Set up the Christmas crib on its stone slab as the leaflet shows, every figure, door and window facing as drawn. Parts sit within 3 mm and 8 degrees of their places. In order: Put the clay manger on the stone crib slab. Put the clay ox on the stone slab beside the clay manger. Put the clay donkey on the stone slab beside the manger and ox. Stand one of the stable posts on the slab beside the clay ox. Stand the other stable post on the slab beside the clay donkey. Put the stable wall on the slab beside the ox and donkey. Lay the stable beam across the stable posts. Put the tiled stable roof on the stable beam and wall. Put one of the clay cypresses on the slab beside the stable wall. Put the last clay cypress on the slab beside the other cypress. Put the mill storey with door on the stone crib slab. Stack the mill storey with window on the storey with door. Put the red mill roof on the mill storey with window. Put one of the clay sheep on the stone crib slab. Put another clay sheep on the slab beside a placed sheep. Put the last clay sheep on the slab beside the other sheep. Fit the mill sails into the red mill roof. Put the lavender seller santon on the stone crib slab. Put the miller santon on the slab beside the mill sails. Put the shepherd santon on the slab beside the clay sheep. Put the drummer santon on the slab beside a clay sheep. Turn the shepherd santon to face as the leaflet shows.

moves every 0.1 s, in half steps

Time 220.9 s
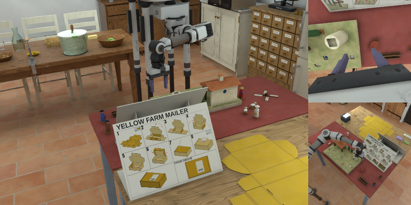C527 R494671620500600500412500452070e561611679

R411566500498512501500
R423570500498510501500
R444574501
R462570500500504500500
R481560499
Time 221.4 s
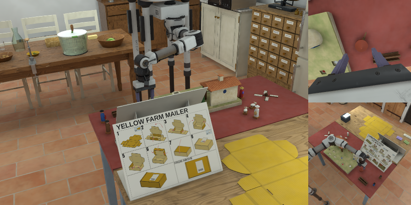C527 R476689620500600500409500458070e548620673

R494540501
R498518501
hold
hold
hold
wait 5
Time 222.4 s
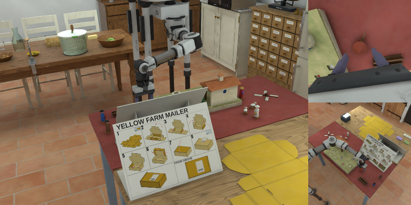C527 R475694620500600500409500459070e547623673

R500522500
R500542500
R500550500
R499542498498500501500
R500532500
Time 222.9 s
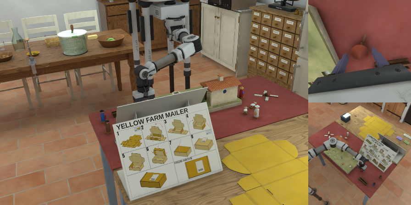C527 R475703620500600499409500459070e547627672

R500524500
R502514499
hold
R500500500
R500500500500500500460
R500500500500500500460
R500500500500500500460
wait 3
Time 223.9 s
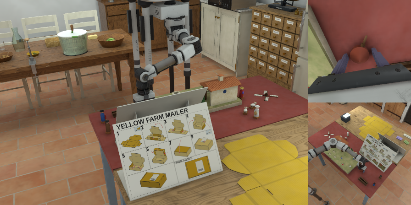C527 R475706620500600499409499459070e547629672

hold
hold
R500500500500500500460
R500500500500500500490
R500498500500500500490
R500494500500500500490
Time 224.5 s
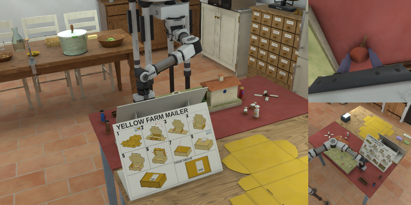C527 R475706620500600499409499459050e547629672

R500486500
R500478500
R500474500
R500482500
R500492500
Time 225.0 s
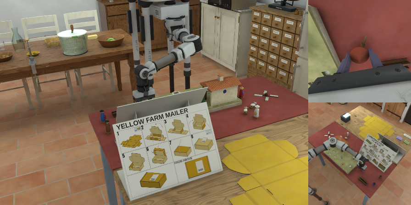C527 R475701620500600499409499459050e547627672

hold
hold
R500478500
R500454500
R500430500
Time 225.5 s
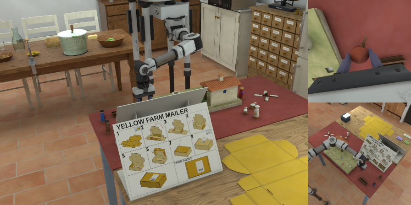C527 R475695620500600499409499459050e548624673

R501420502500506500500e505468504
R504416500502532499500
R509422500502560499500
R517434498500574500500
R524448498500576500500
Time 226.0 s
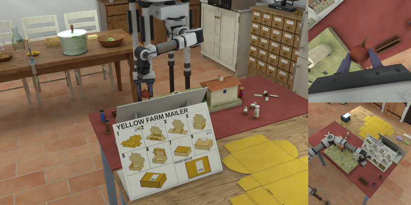C527 R478675620500600499400500501050e550616674

R531458499500576500500
R536466499502576499500
R540474499502576499500
R543480500500576500500
R543484500500576500500
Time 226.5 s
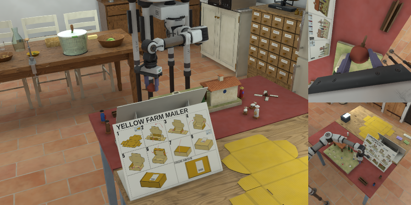C527 R488668619500600499424500564050e557614677

R543488500500576500500
R543492500500576500500
R545496499500576500500
R546498500502576499500
R546498500502576499500
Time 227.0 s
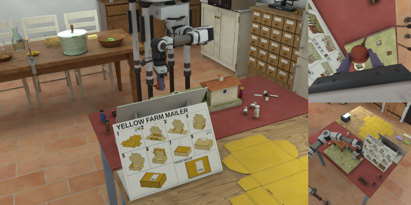C527 R500666619500600500482500598050e565615680

R548496501500576500500
R550496500500578500500
R555498500500576500500
R557502501500572500500
R555508500500560500500
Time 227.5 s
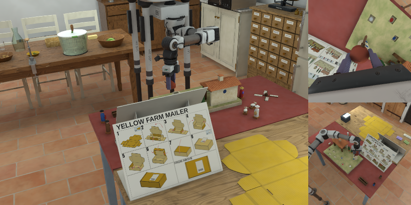C527 R514666619500600500548500588050e574617685

R547516499500548500500
R530526500500528500500
R514530501
R504520500
hold
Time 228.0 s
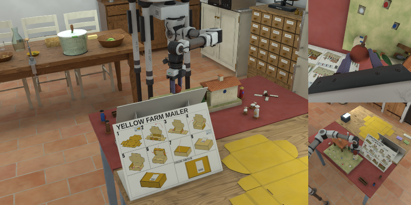C527 R519671619500600500562500579050e579620687

R500500500
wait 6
R500504500
R500508500
R500510500
R500510500
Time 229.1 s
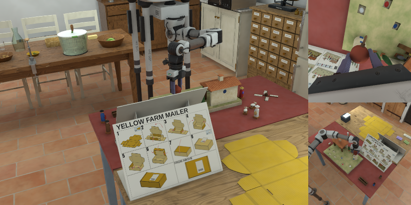C527 R519673619500600500562500579050e579621687

R500510500
R500508500
R500508500
R500508500
hold
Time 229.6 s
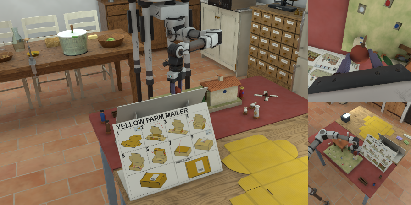C527 R519675619500600500562500579050e579622687

hold
R500502500500502500500
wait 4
R500502500500500500515
hold
hold
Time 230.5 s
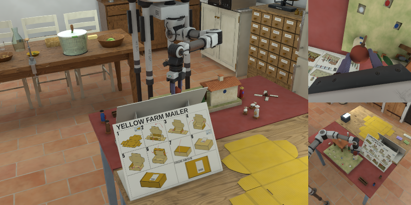C527 R519675619500600500562500578051e579622687

hold
hold
hold
R500488500
R499468498
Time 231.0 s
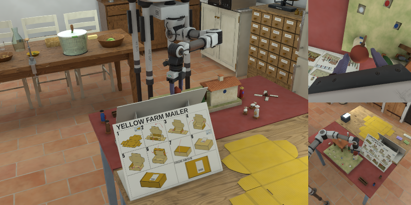C527 R519674619500600500562500578065e579622687

R503444501
R510426506
R530424518500498500487
R557436535500494500500
R580458548500490500500e561488554
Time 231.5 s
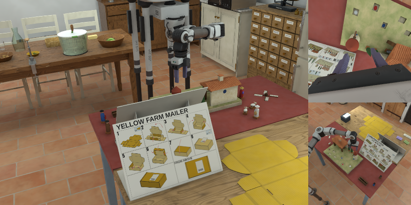C527 R528657624500600500560500580064e583613692

R590476554502484499500
R594490556503478501500
R594496556500472500500
R593498559500470500500
R593498559502468499500
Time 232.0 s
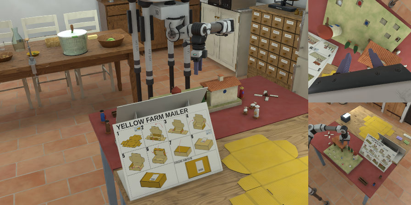C527 R552654639500600500541501591052e600613711

R595498558502466499500e545480587
R594498556500466500500e538470591
R595496558500466500500e534478593
R593496559500466500500e529492589
R593498559503468501500
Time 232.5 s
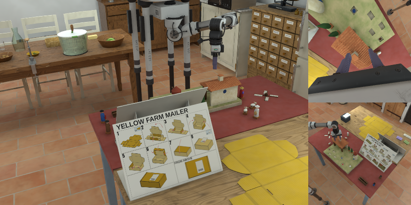C527 R577654654500600499511501599052e611609735

R595498558503468501500
R595500558500472500500
R594506556499474498500
R591518555500480500500
R586532554502486499500
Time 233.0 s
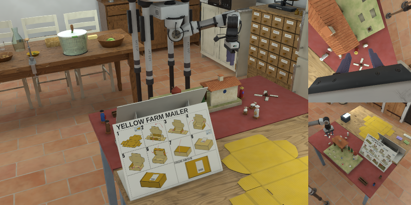C527 R601656669499600500488500599052e615611756

R575554546502492499500
R555578534
R534596520500498500500
R514604509
R501604502
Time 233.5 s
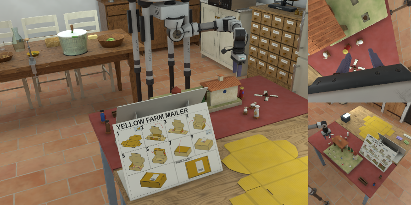C527 R612679675499600500485500599052e617622766

R497596499
R500580500
R500562500
R500540500
R500518500
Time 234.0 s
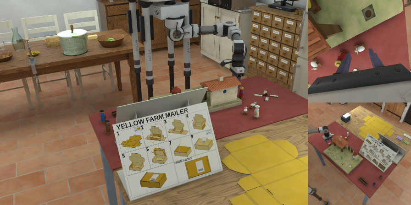C527 R612695675500600500485500599052e617631765

hold
hold
hold
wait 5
R500518500
R500534500502502499500
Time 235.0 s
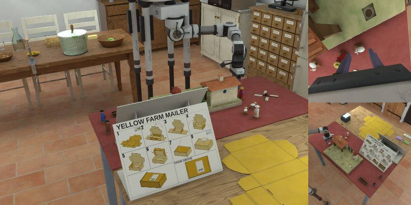C527 R612698676500600500485500599052e617632766

R500538500
R500532500
R498526501
R500520500
R500512500
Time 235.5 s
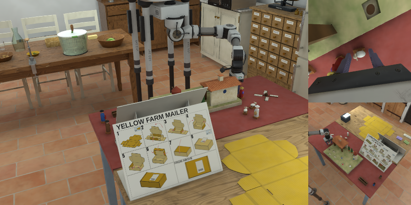C527 R612705676500600501486499599052e617636765

hold
hold
R500498500500500500460
R500500500500500500460
R500500500500500500460
hold
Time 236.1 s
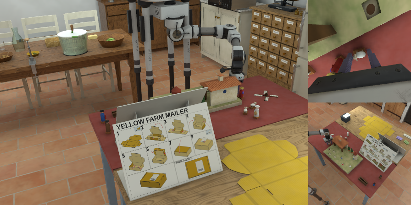C527 R612705676500600501486499599037e617636765

R500500500500500500460
R500500500500500500490
R500500500500500500490
R500494500500500500490
R500486500
R500476500
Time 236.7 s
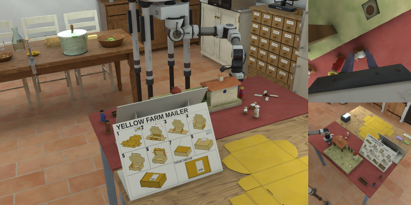C527 R611703676500600501486499599034e617635765

R502474499
R502482499
hold
hold
hold
R500478500
